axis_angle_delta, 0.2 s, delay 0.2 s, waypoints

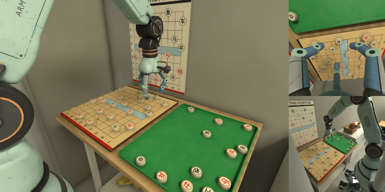R 443 -63 133, 1 1 -100, -67 74 0, 75, tips 0 -45 147, 39 23 147, -40 23 147. Base. Camera -104 -380 413, 76 49 -43, 52 -85 -4

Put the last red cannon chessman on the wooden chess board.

position: -1.7 -5.8 1.0; rotation: -0.03 0.03 -1.00 9.8; gripper: 7.5; thumb: 0.0 0.0 0.0; index: 0.0 0.0 0.0; middle: 0.0 0.0 0.0
base: -0.1 0.0 0.0
